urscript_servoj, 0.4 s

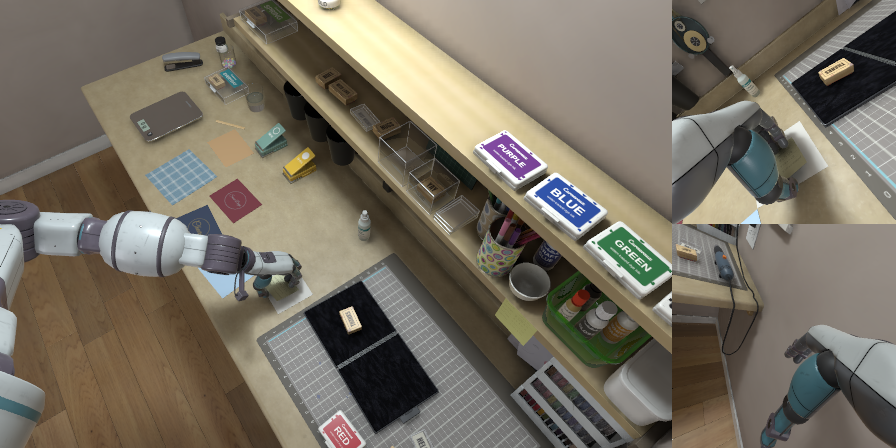R joints -11 17 -20 143 -8 -85 26, 360 -126 76, 0 0 -100, 100 0 0, 119, tips 21 -14 152, 30 130 154, 6 130 155. L joints -46 42 38 117 32 -53 44, 267 676 26, -4 -4 -100, -76 -65 6, 53, tips 21 -19 152, 30 -93 154, 6 -91 154. Torso joints 556. Camera 552 147 1173, -12 55 -83, 98 19 -2
servoj([-0.1835, 0.3045, -0.3521, 2.4985, -0.1398, -1.4754, 0.4549]) # right
rq_move(0) # right
set_thumb([0.021, -0.014, 0.152]) # right
set_index([0.030, 0.130, 0.154]) # right
set_middle([0.006, 0.130, 0.155]) # right
servoj([-0.8035, 0.7351, 0.6706, 2.0391, 0.5662, -0.9216, 0.7676]) # left
rq_move(142) # left
set_thumb([0.021, -0.019, 0.152]) # left
set_index([0.030, -0.093, 0.154]) # left
set_middle([0.006, -0.091, 0.154]) # left
set_torso([0.556])

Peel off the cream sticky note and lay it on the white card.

servoj([-0.1824, 0.3037, -0.3532, 2.4981, -0.1408, -1.4764, 0.4545]) # right
servoj([-0.8035, 0.7372, 0.6695, 2.0362, 0.5700, -0.9206, 0.7654]) # left
rq_move(255) # left
set_thumb([0.024, -0.058, 0.144]) # left
set_index([0.030, -0.076, 0.150]) # left
set_middle([0.006, -0.082, 0.151]) # left
